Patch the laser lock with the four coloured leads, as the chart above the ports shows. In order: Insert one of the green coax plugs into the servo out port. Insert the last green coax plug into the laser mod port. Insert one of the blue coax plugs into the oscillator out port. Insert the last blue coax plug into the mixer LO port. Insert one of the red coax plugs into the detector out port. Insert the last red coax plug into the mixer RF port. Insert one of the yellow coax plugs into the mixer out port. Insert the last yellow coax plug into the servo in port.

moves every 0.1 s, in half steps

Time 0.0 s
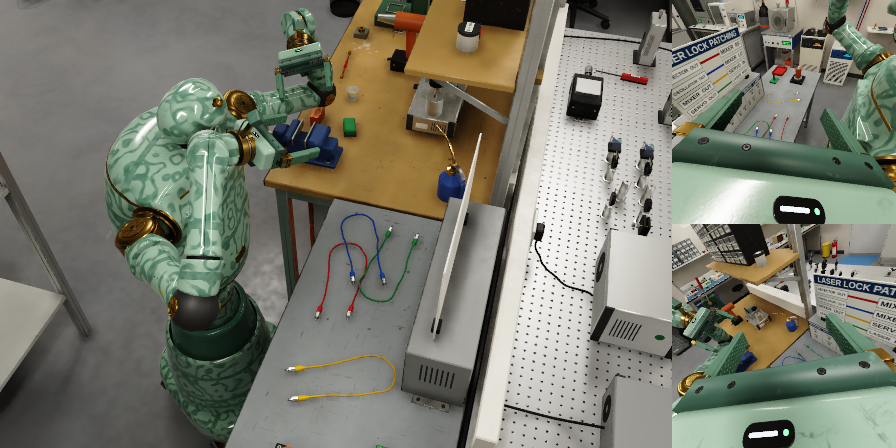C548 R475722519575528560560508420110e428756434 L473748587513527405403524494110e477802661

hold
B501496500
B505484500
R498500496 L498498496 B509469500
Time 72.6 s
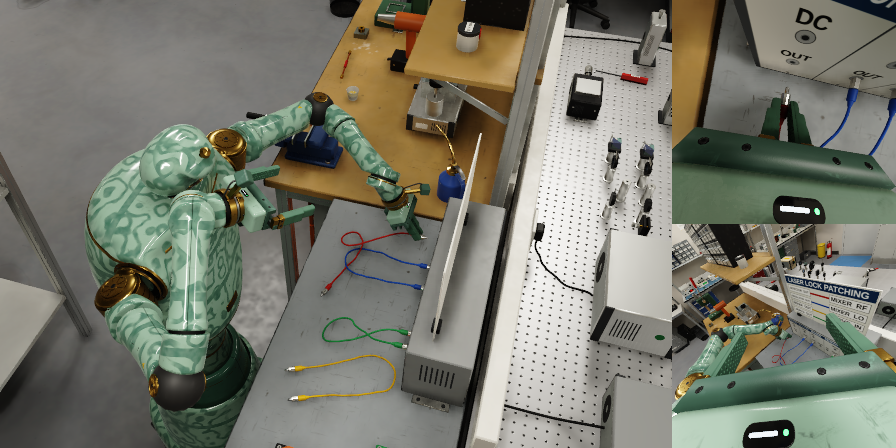C548 R475722479575528560560509420110e427756394 L549849560549586486472500404012e477789624

hold
hold
hold
L507500497
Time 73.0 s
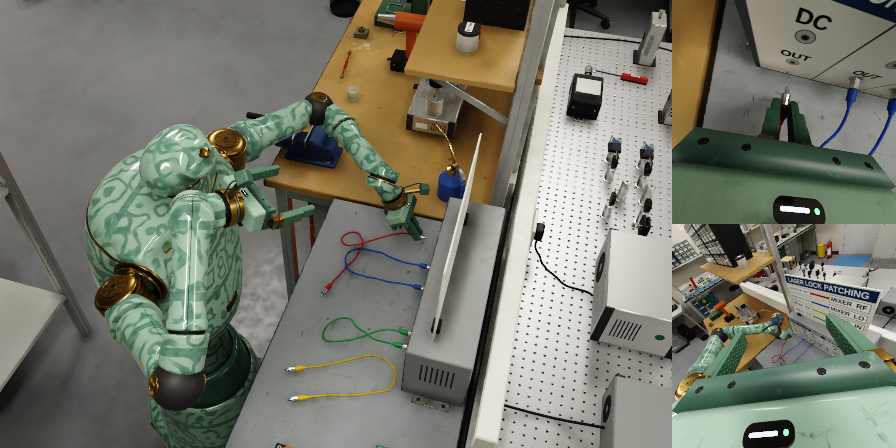C548 R475722479575528560560509420110e427756394 L549849560550586486473500404012e477789624

L515502495
L524502494
L527502492
L525500493500500500500e516496482
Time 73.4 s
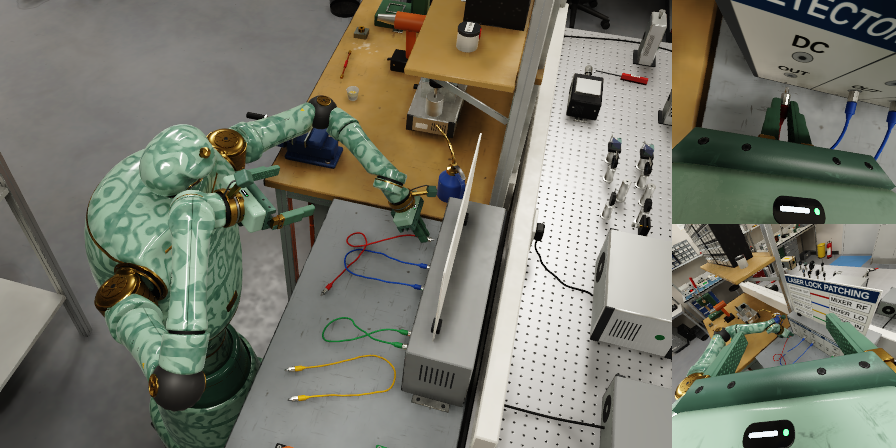C548 R475722479575528560560509420110e427756394 L554849558549586486472500404012e479790621

L521500493
L517500495
L515500495
L515500495499500498500
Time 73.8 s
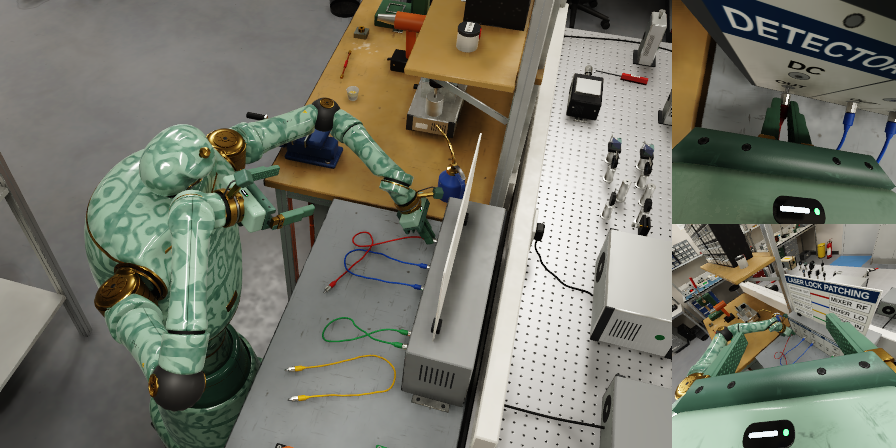C548 R474722479575528560560508420110e427756394 L558849557549586486473500404012e482789618

L518500496
L522502495498500496500
L528502494
L532504493499500494500
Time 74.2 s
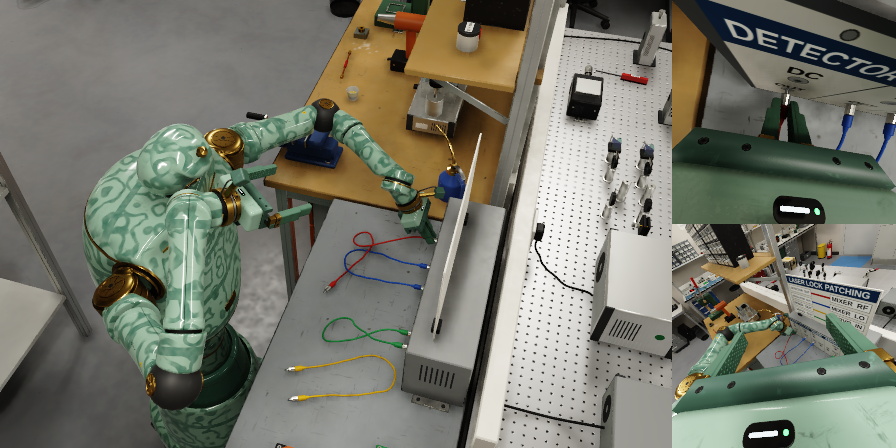C548 R473722480575528560560508420110e427756394 L559849557549586486473500404012e483789617

L532506493499500492500
L520506496
hold
hold
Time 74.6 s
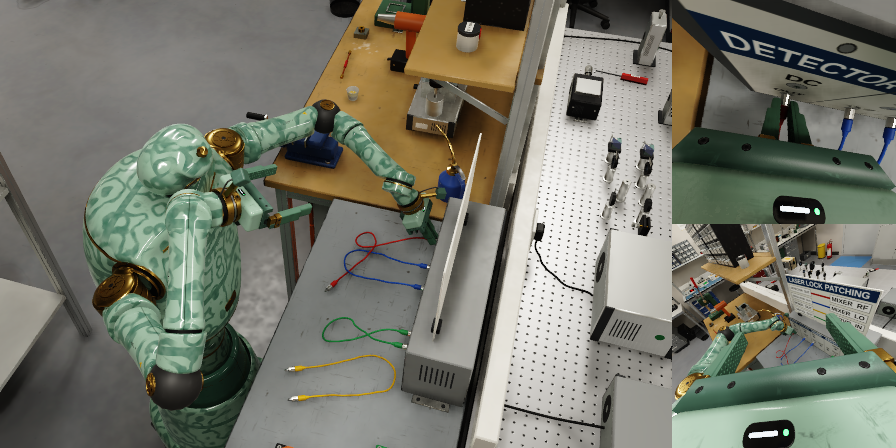C548 R473722480575528560560508420110e427756394 L560849557550585486473500404012e483790616

L514504496501500497500
L506502499500500500500
L500500500500500500500
L496498500500500500500
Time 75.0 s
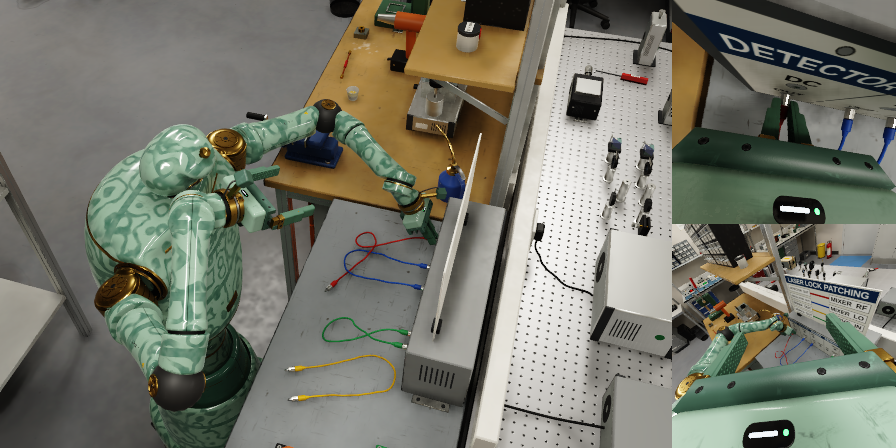C548 R475722479575528560560509420110e427756394 L560849557550586486473500404012e483790617

hold
hold
hold
L496498500500502500522
hold
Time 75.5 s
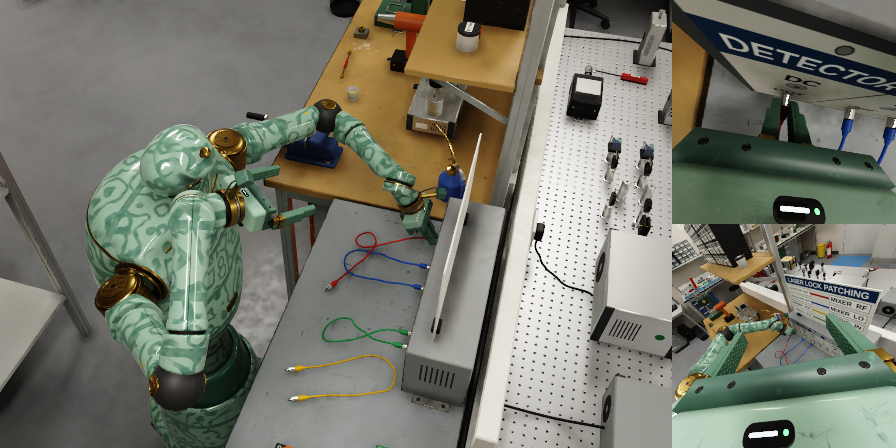C548 R475722479575528560560509420110e427756394 L560849557550586486472500404012e483789617

hold
hold
L500500500
hold
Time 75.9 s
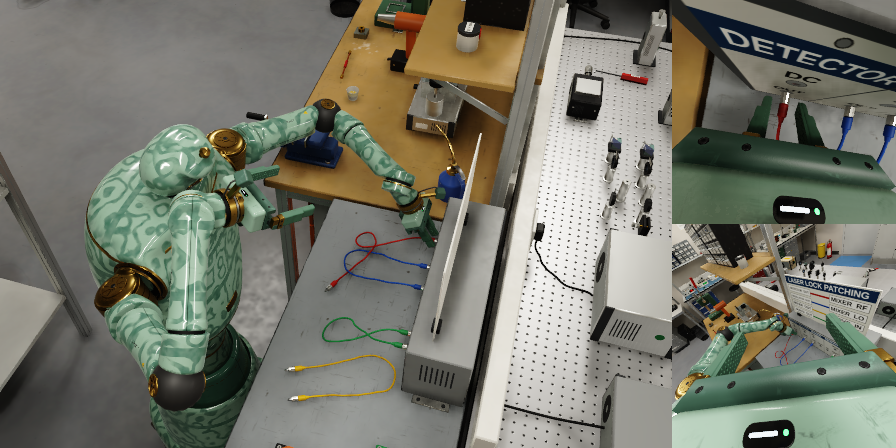C548 R475722479575528560560509420110e427756394 L559849557550586486472500404034e483789617

hold
hold
L494490501
L485482500
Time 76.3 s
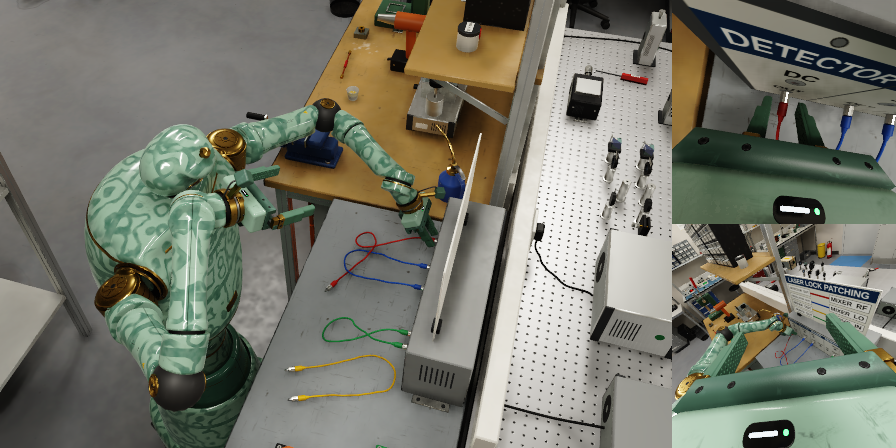C548 R475722479575528560560509420110e427756394 L559848557550586486472500404034e482789617

L472474495500512500500
L459470485500526500500
L452472475500540500500
L451480467500548500500
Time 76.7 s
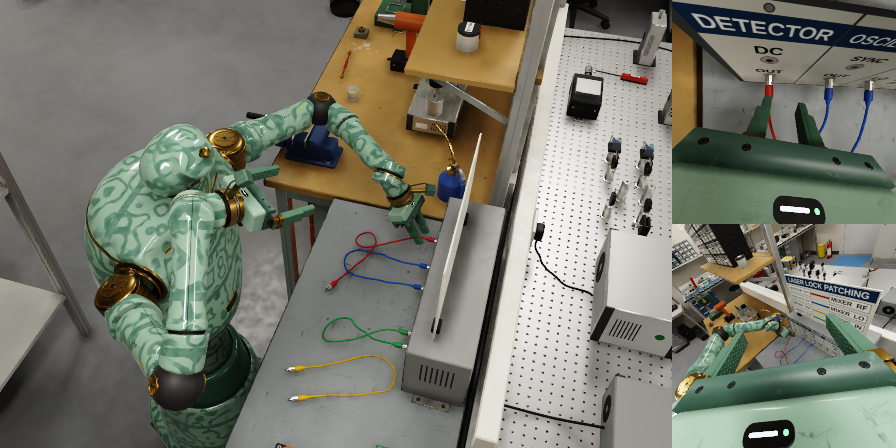C548 R475722479575528560560509420110e427756394 L550843553545586476453501412034e479787622

L449486463500552500500
L444488463498556501500
L441490465498556501500
L438494464498556501500
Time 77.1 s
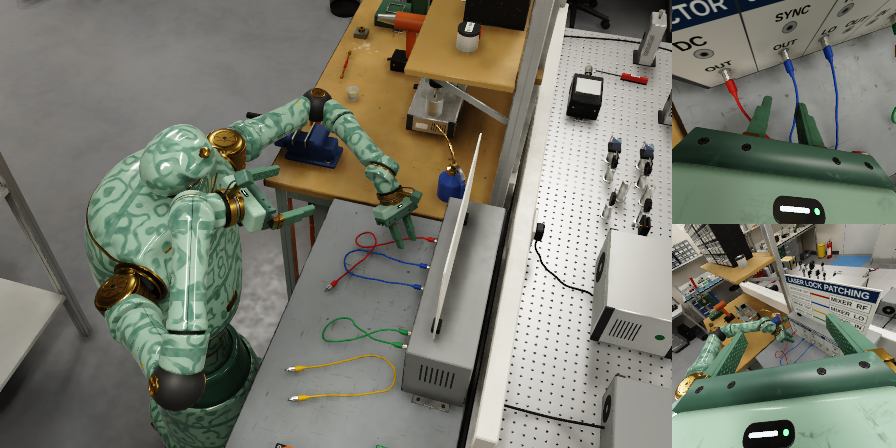C548 R475722479575528560560509420110e427756394 L538841545532586460422500438034e476786625

L434498464500556500500e494492507
L432500464500556500500
L433502466500554500500
L432504469498554501500
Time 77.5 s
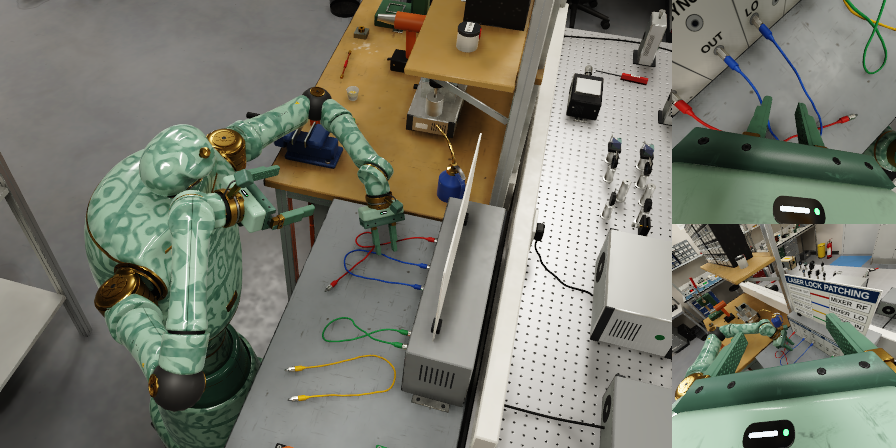C548 R475722479575528560560509420110e427756394 L524842538514586452404501473034e476786625

L432506471498556501500
L433508473498556501500
L435512476500554500500
L437514480500554500500
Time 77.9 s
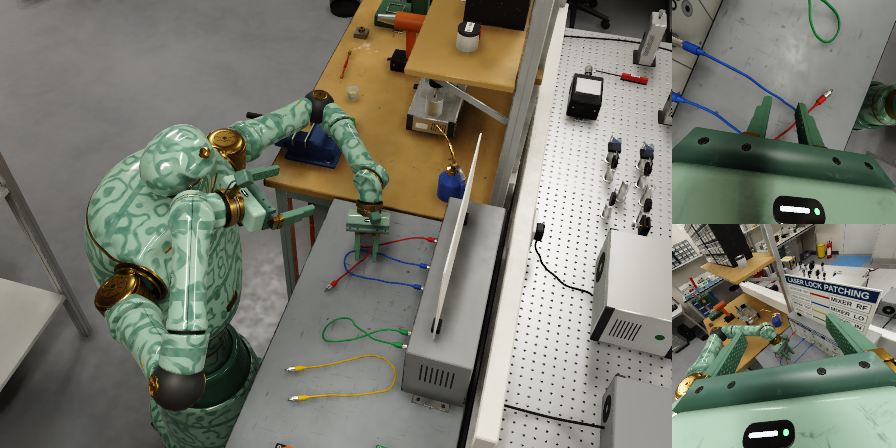C548 R475722479575528560560509420110e427756394 L512844533496586450400500508034e477787623

L438514484500554500500
L442514486499556498500
L448516490499554498500
L451518493498550501500
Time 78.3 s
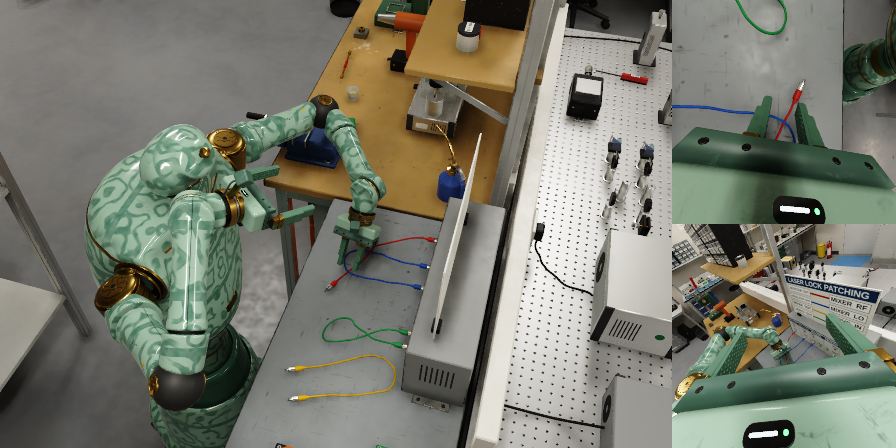C548 R475722479575528560560509420110e427756394 L499847530475587456414501550034e481788620

L458522494498542501500e516504478
L466524493500532500500e515502480
L477522493500518500500
L487520495
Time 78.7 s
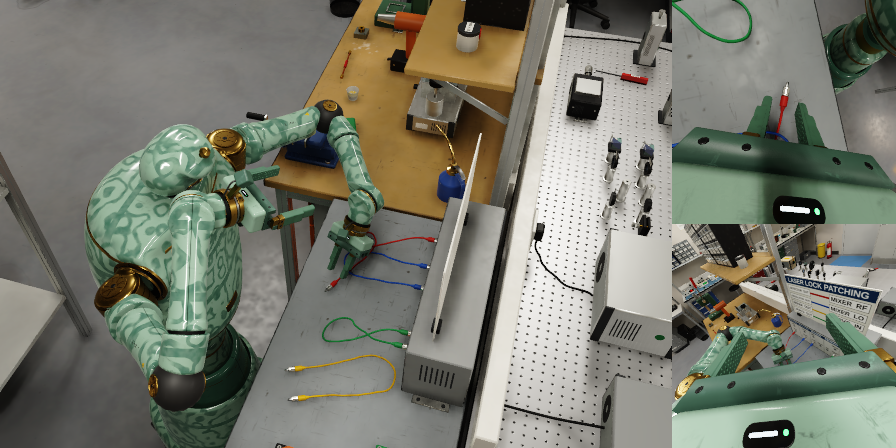C548 R475722479575528560560509420110e427756394 L492852529467586462425500567034e484789616

L495510498
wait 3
L500500500
hold
hold
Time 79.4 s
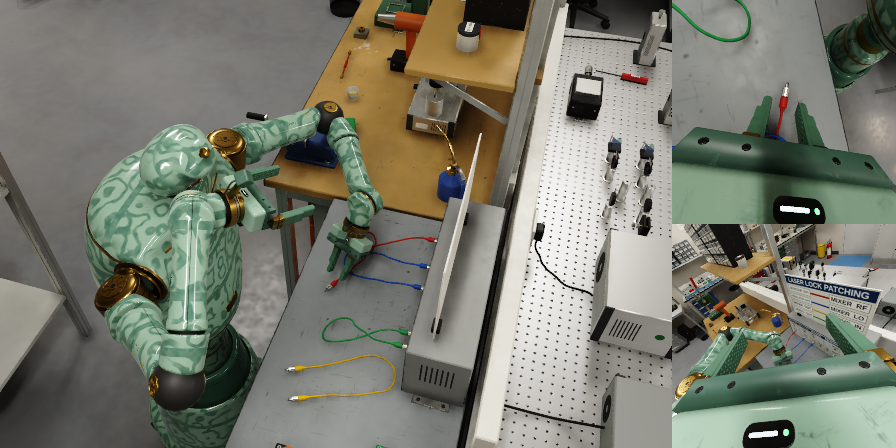C548 R475722479575528560560509420110e427756394 L492853528467586462425500566034e484790615

hold
L496504495500500500496
L492512491
L486522489
L486530489502498499500
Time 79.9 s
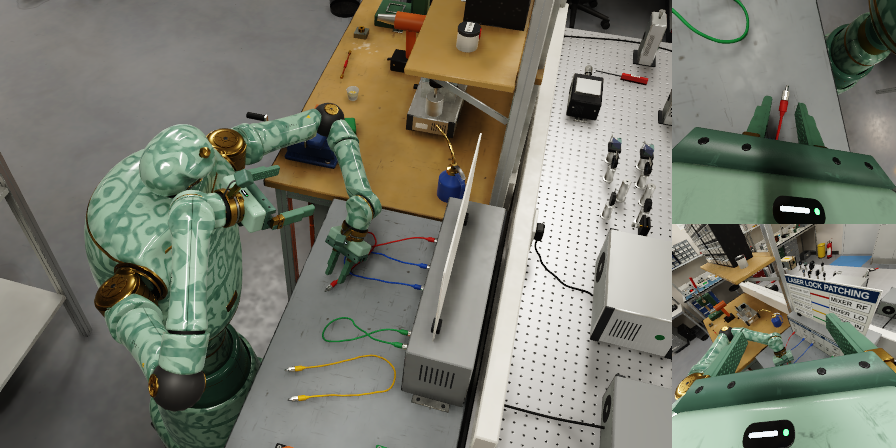C548 R475722479575528560560509420110e427756394 L491856527466586462425500566034e484791614

L490534491
L494530496500500500500
L497520499
L499510498
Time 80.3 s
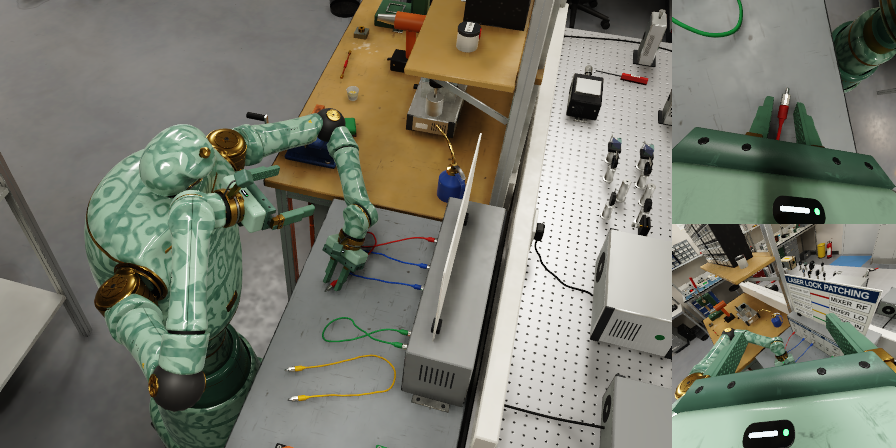C548 R475722479575528560560509420110e427756394 L489862526467586463425500566030e485794613

L500506500
hold
L498504501500500500470
hold
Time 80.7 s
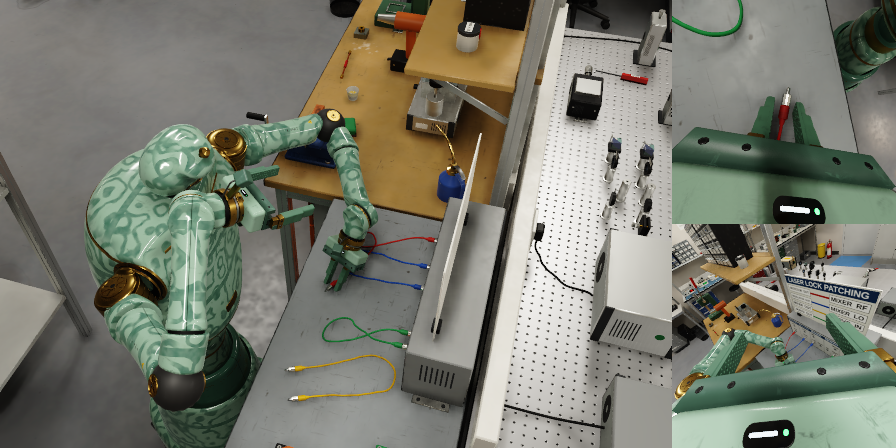C548 R474722479575528560560509420110e427756394 L489862526467586462425500566012e485794613

hold
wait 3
L500494500
L503480497500496500500
L511464491500482500500
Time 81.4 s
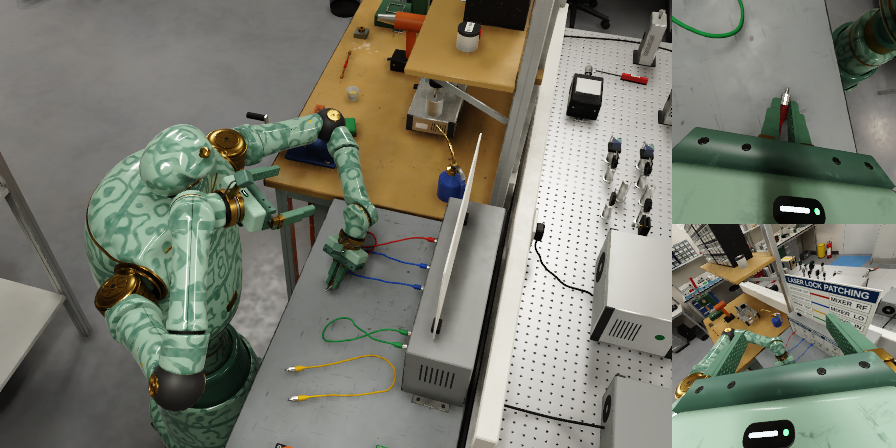C548 R475722479575528560560509420110e427756394 L490861525467586462424500565012e485794613

L520458487501468502500
L531460482501454502500
L537464479501446502500
L539466480500442500500
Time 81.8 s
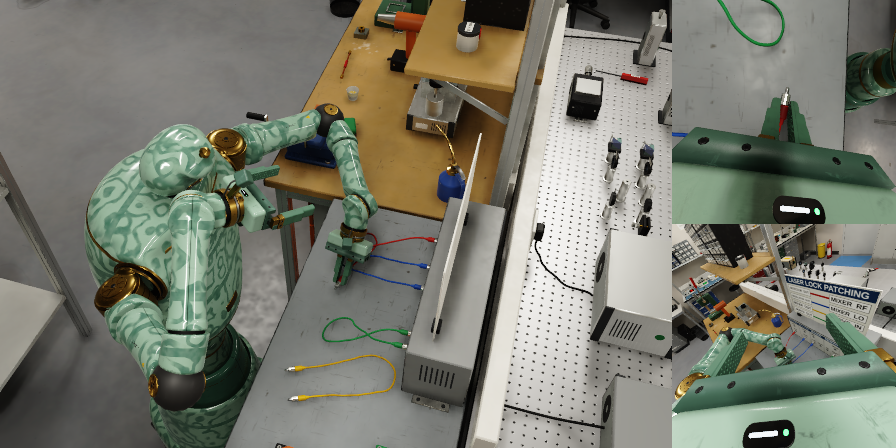C548 R475722479575528560560509420110e427756394 L496853522480586454408499539012e484791615

L542468481500440500500
L546470484500442500500
L549470487500442500500
L550472489500440500500e506486493
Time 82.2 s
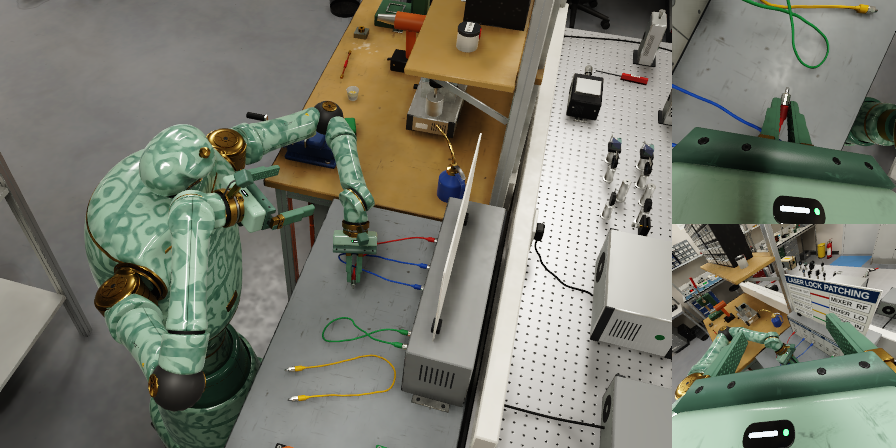C548 R475722479575528560560509420110e427756394 L505846518501586449400500497012e484790616

L551474491500440500500
L550476493500442500500
L550478495500442500500
L550480500500440500500
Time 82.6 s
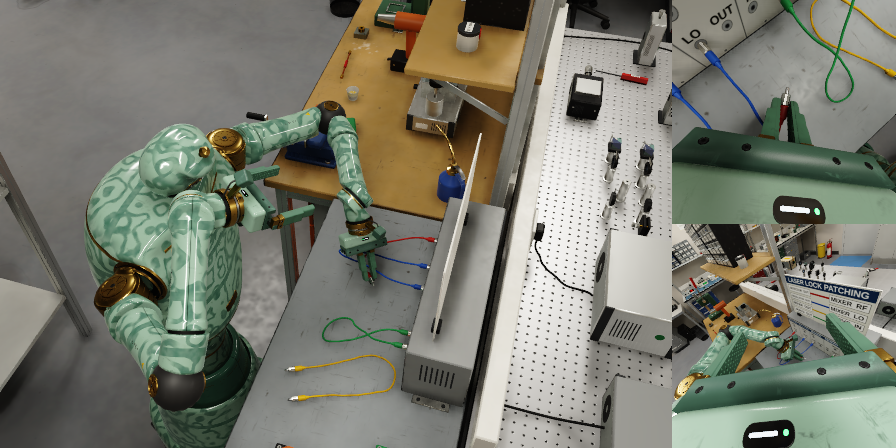C548 R475722479575528560560509420110e427756394 L516841516523586454410500456012e486788613

L549480502500440500500
L548482505500440500500
L545484508500442500500
L542488510502442499500
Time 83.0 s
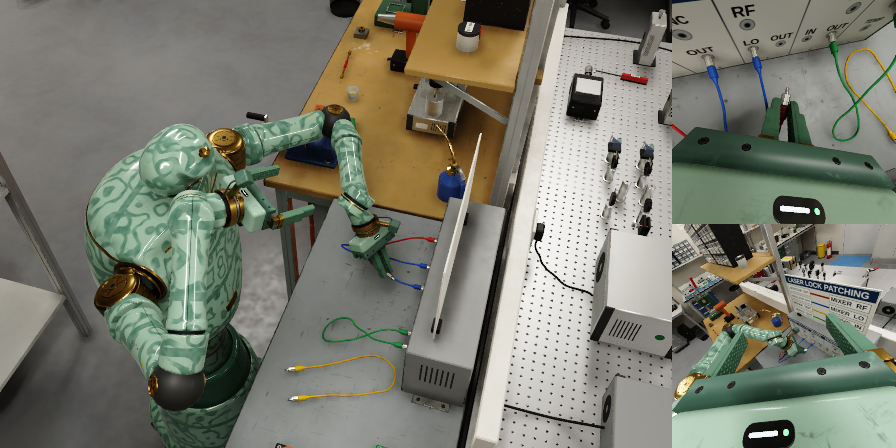C548 R475722479575528560560509420110e427756394 L527837517540585467437499422012e489787607

L538490512502444499500
L534492509502450499500
L532496508500462500500
L527500501500478500500
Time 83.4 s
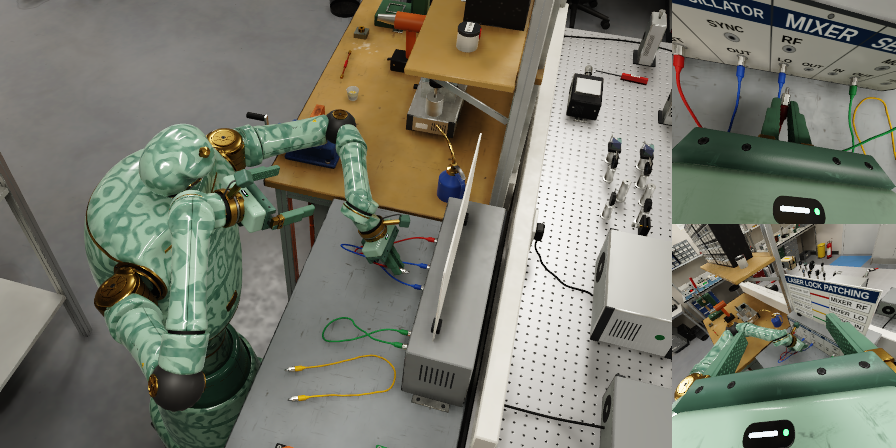C548 R475722479575528560560509420110e427755394 L534835519550585483469500405012e493786600

L521502497500492500500
L512500497500498500500
hold
hold
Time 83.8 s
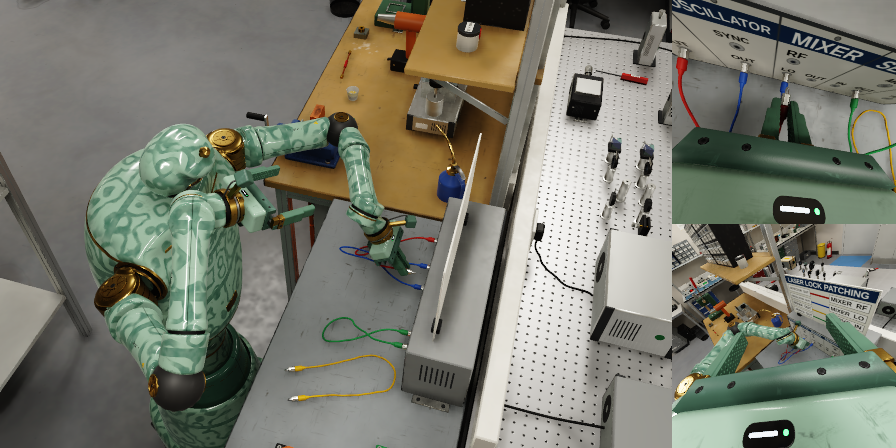C548 R475722479575528560560509420110e427756394 L538835519551585485472500404012e493786598

hold
hold
L507500497
L517500495
L523498492
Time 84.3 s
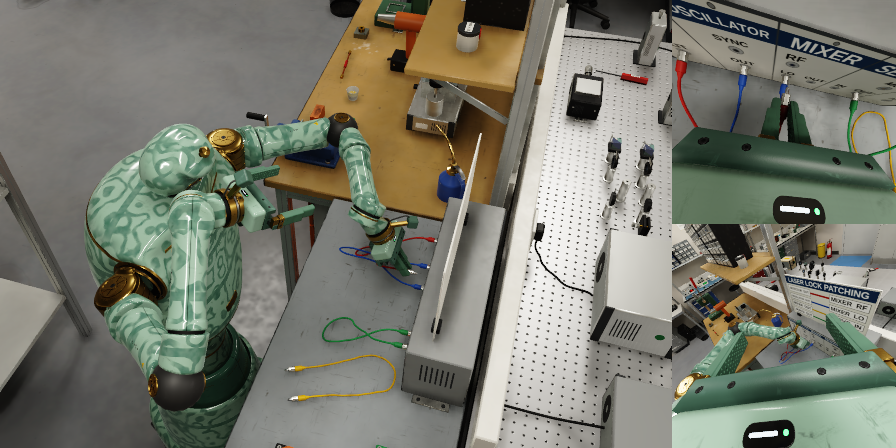C548 R475722479575528560560509420110e427756394 L539835518551585485472500404012e494786598

L525498491502500499500e507492482
L525498493
L524498494
L519498494
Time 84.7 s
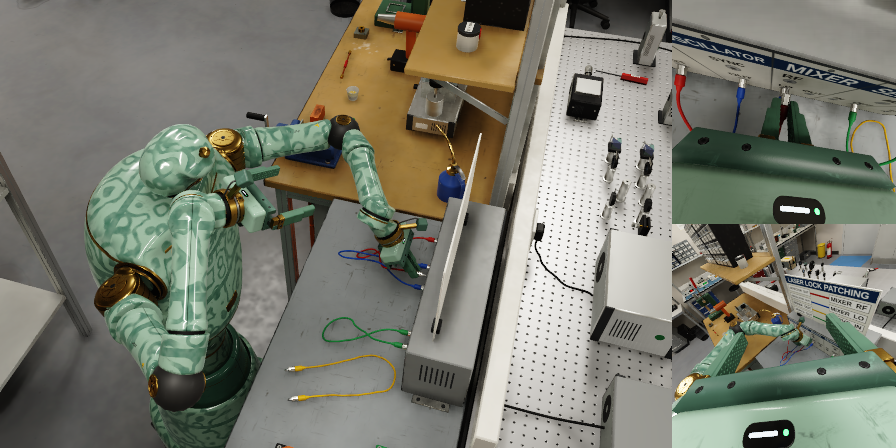C548 R475722479575528560560509420110e427756394 L545835517551585486473501404012e495785594

L515498495
L514500496499500498500
L515500495498500496500
L522500495
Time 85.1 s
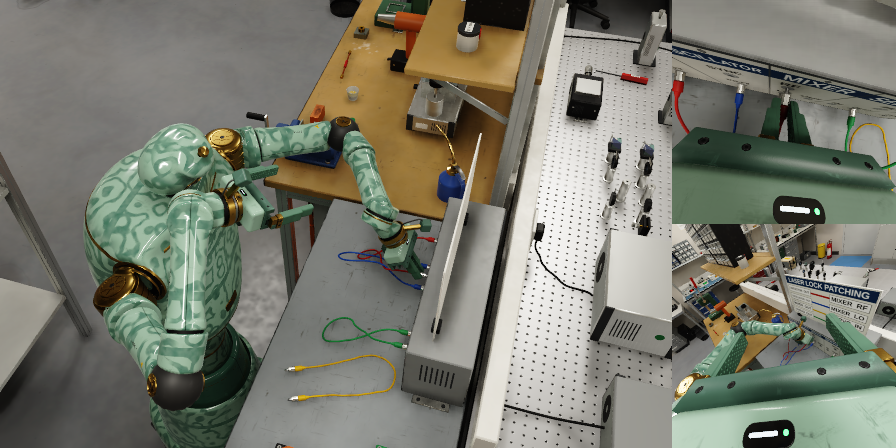C548 R474722480575528560560508420110e427756394 L547835516551585486472501404012e495786593

L524502494
L524504494498500496500
L522506495498500495500
hold
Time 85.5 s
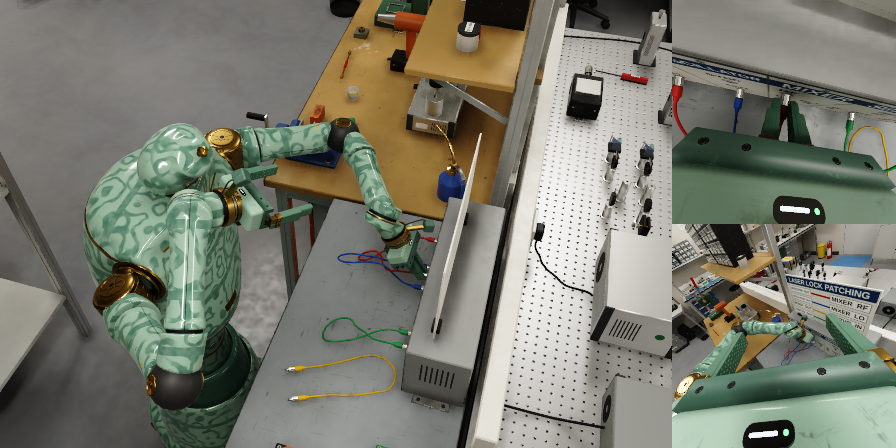C548 R473722480575528560560508420110e427756394 L548835516551585485472500404012e495786592

hold
hold
L514504496
L506502499499500498500
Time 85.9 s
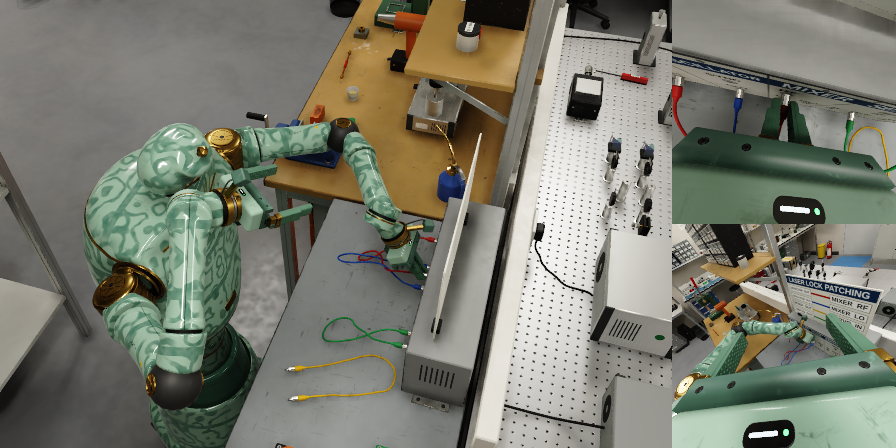C548 R474722480575528560560508420110e427756394 L548835516552584485472500404012e495786592

L500500500500500500500
L496500502501500502500
L496498500
hold
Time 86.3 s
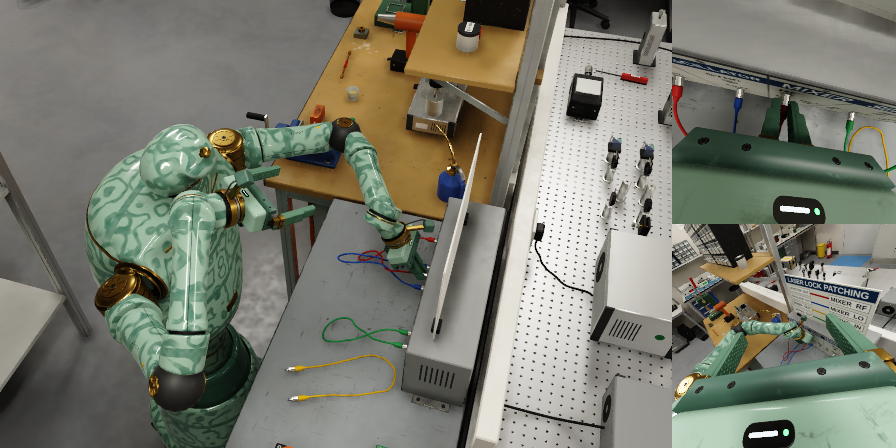C548 R475722479575528560560509420110e427756394 L548835516551585486472500404012e495786593

hold
L496500500500500500522
hold
hold
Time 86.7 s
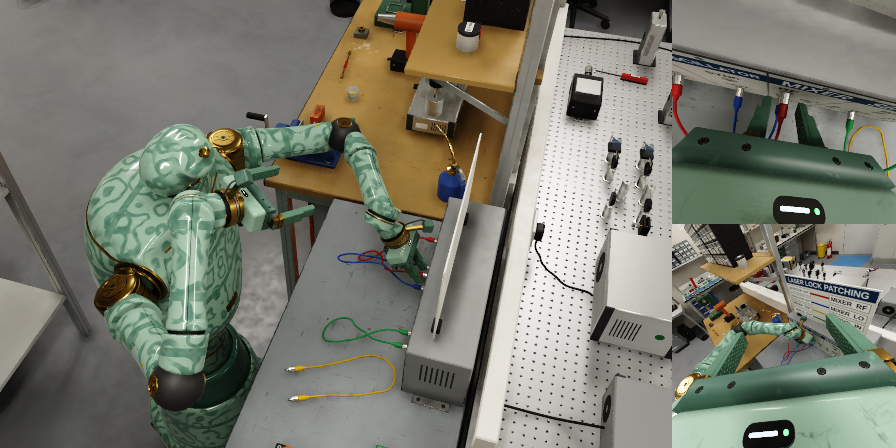C548 R475722479575528560560509420110e427756394 L548835516551585486473500404034e495786593

hold
hold
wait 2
L492490501
L484482498500502500500
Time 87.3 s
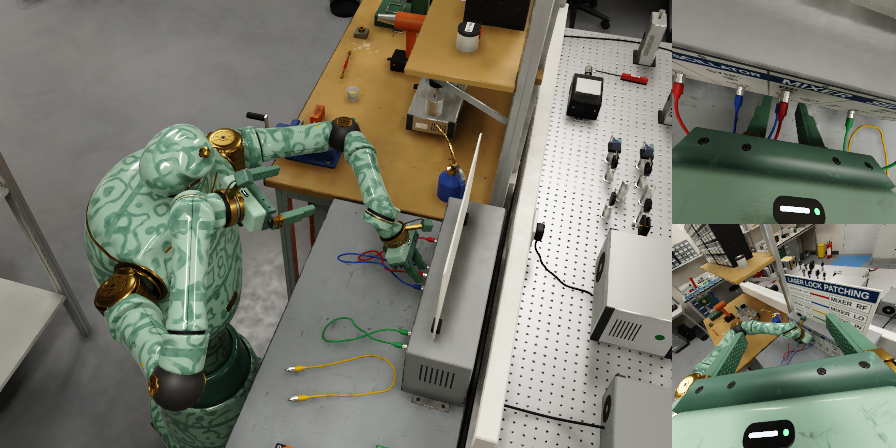C548 R475722479575528560560509420110e427756394 L547834516551585486472500404034e495785593

L469478490500512500500
L459478481500526500500
L453482473500542500500
L453488468500552500500
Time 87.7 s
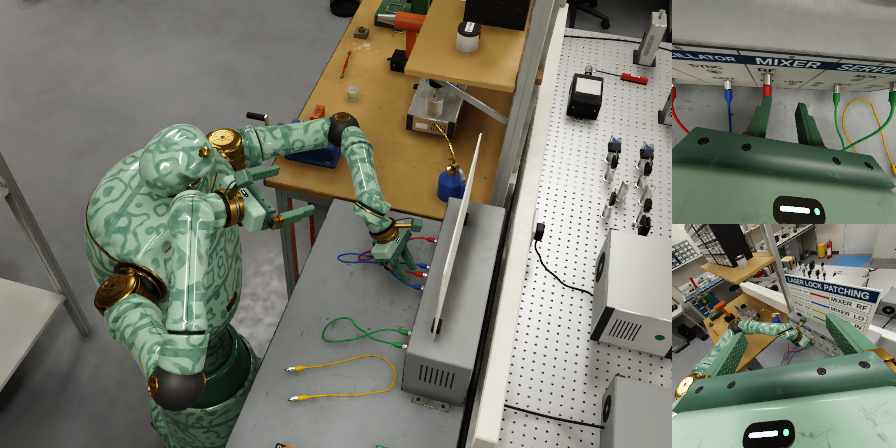C548 R475722479575528560560509420110e427756394 L538830511546585475452501412034e495784595

L454494466498556501500
L452496464498556501500
L451500463498554501500
L447502460498556501500
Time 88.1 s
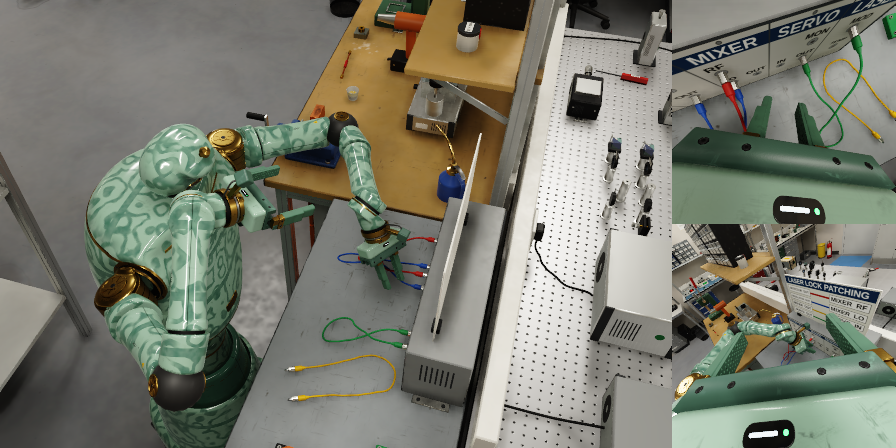C548 R475722479575528560560509420110e427756394 L528831504532585459421500439034e494785597

L446504456500556500500
L444506457499556498500
L443508455498556501500
L443510455498556501500
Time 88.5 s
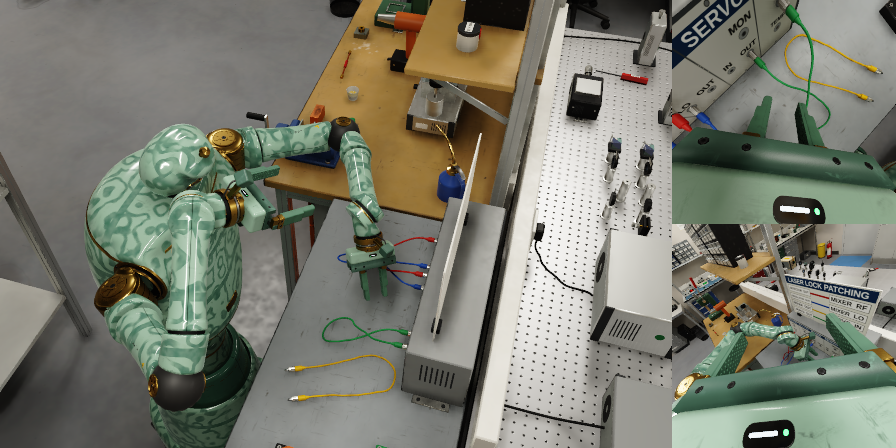C548 R475722479575528560560509420110e427756394 L516832494513586450403500476034e495787594

L440510454498556501500
L440512454500556500500
L440514454499556498500
L443518455499556498500
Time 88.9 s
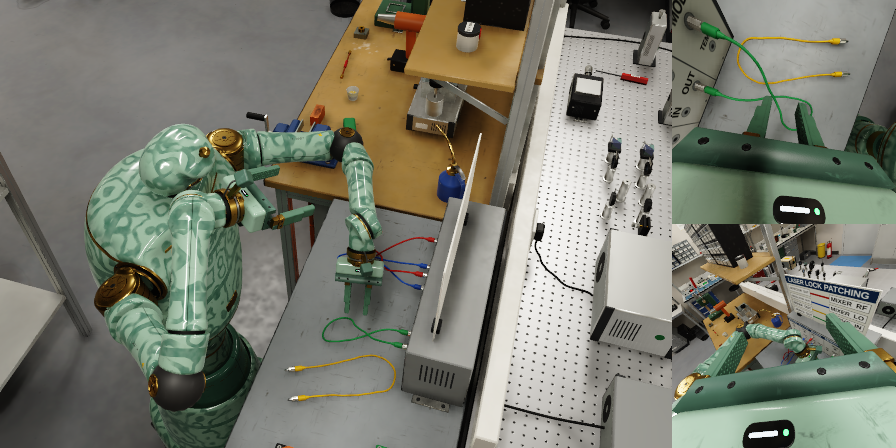C548 R475722479575528560560509420110e427756394 L504836484492586450401501516034e497788586

L442518458498556501500
L445518459498556501500
L446518461497556499500
L446518461499556498500
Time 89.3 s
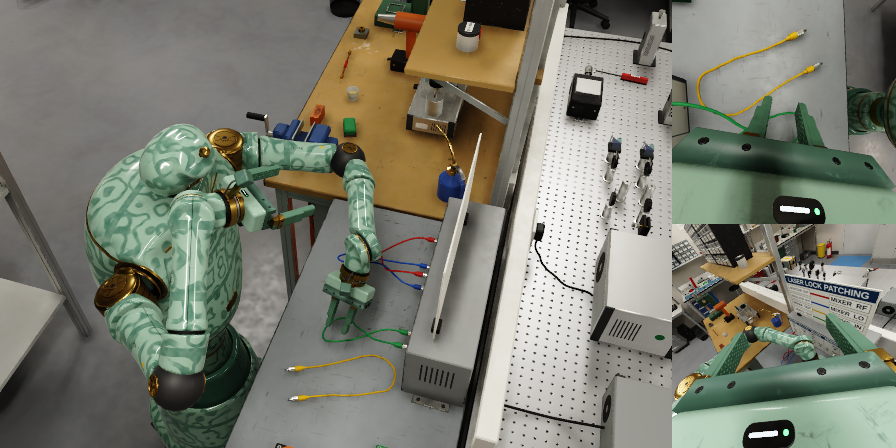C548 R475722479575528560560509420110e427756394 L493840476472586457416500554034e498791574

L449520463499556498500
L452520464499556498500
L454522470497556499500
L457522473497556499500
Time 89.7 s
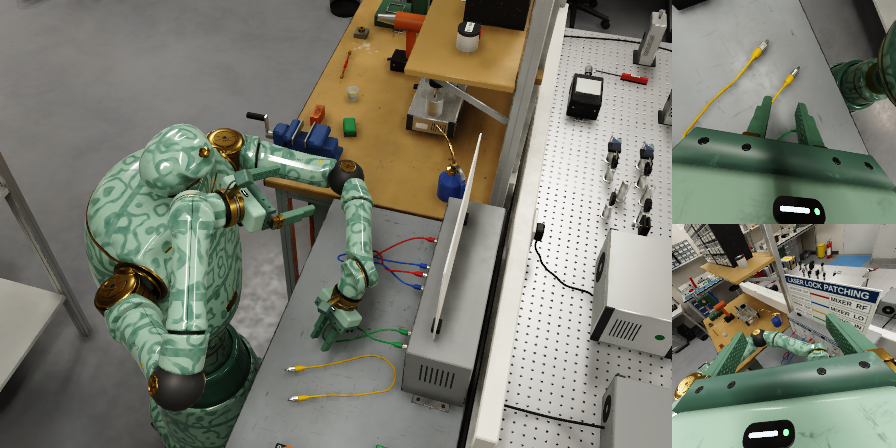C548 R475722479575528560560509420110e427755394 L483845469458586472445500584034e497792558

L461522476497554499500
L464522477499552498500
L466526478499542498500
L469528479500532500500
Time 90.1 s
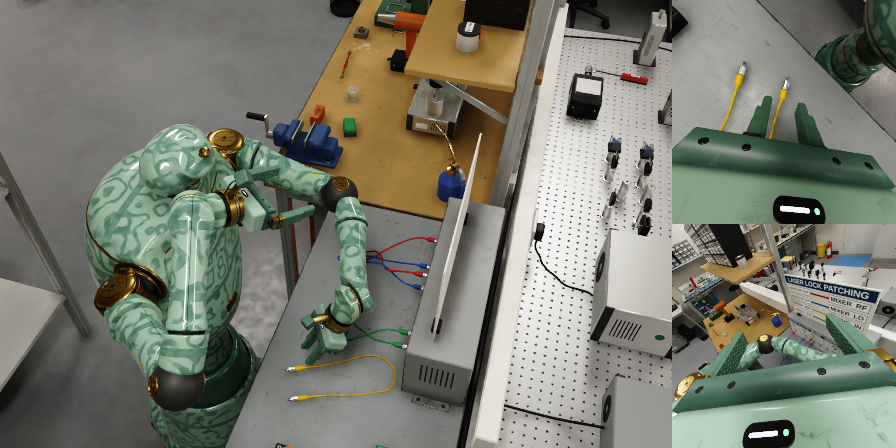C548 R475722479575528560560509420110e427755394 L476849464452587487474500596034e494792544

L476526486500518500500
L486518493
L493510499
hold
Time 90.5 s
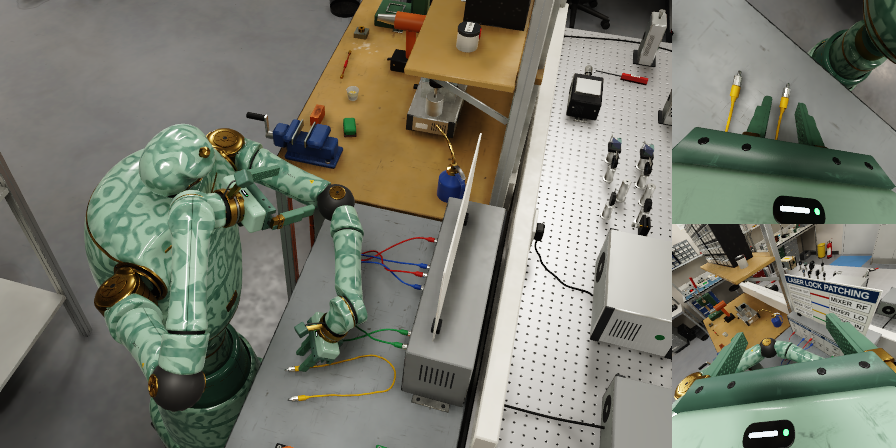C548 R475722479575528560560509420110e427756394 L473853462451587491482500598034e491794539

hold
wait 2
L496504500500500500496
L488512499
L482524499500502500500
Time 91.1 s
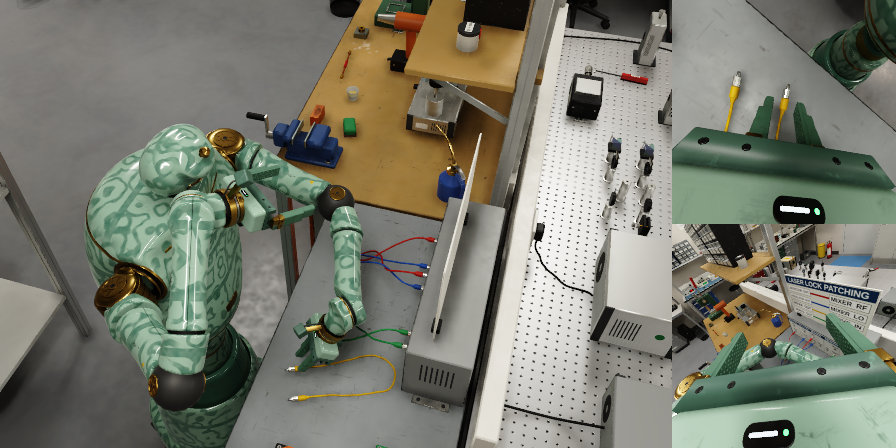C548 R475722479575528560560509420110e427756394 L472855462451587491481500598030e491795539

L482532499500504500500
L485534500
L492530501
L496520502
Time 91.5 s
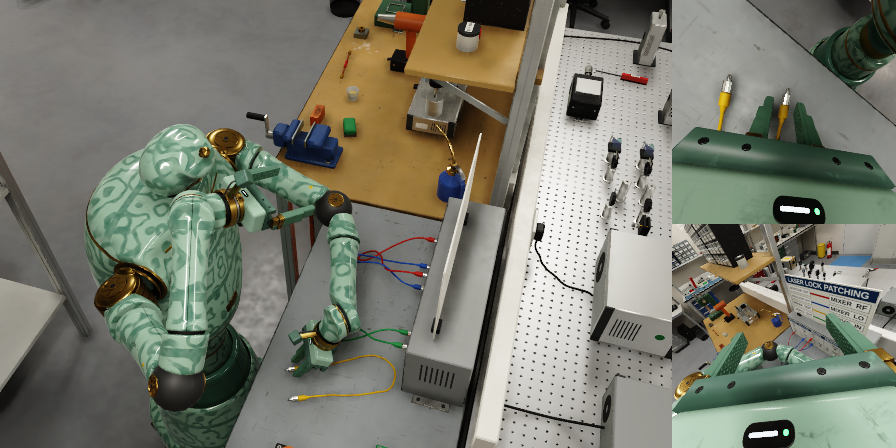C548 R475722479575528560560509420110e427756394 L469862462451587492483500599030e490799538

L498512501
hold
L500508500
L500508500500500500470
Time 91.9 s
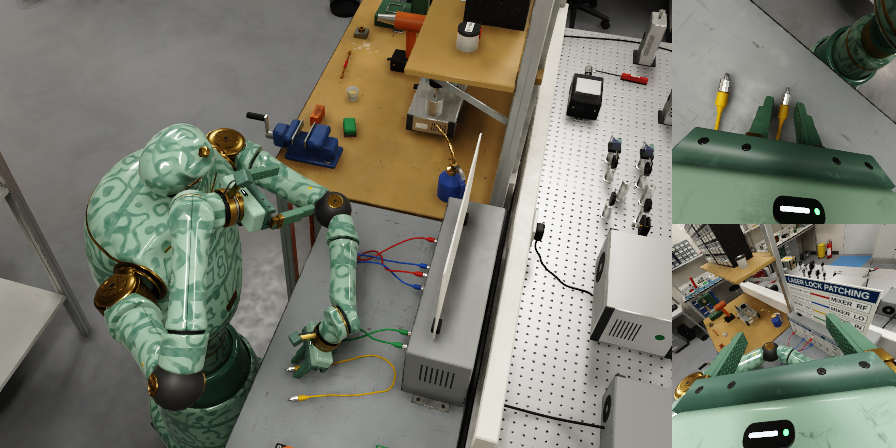C548 R474722479575528560560509420110e427756394 L469862462450586492483500599030e490799537

hold
hold
L498508496
hold
